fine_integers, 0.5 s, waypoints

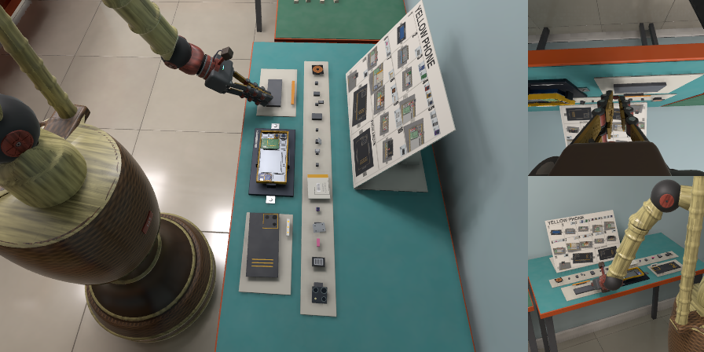R 445 418 46, 82 11 -57, -13 99 0, 11. Base. Camera 612 -294 835, -13 49 -86, 98 19 -3
44466,41846,4550,-1433,21699,712,1078,0,0,0

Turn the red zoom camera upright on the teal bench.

44513,41868,3437,-1384,21165,738,706,-2,1,0
